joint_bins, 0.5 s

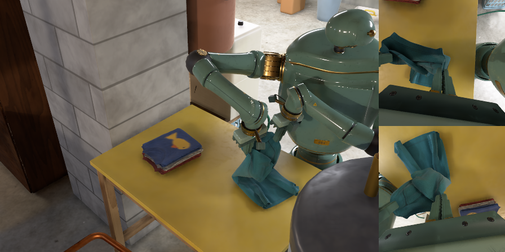R joints 130 52 -120 118 -103 106 -21, 410 -265 186, -26 -10 -96, 70 -70 -11, 3. L joints 85 -12 -75 103 115 -118 17, 311 -168 186, -9 -27 -96, -75 65 -11, 4. Torso joints 217. Base. Camera 1549 -100 1098, -78 -26 -58, -29 96 -3

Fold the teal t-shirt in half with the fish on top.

113 91 123 96 133 138 124 10 99 152 143 137 117 140 98 10 128 128 128 128
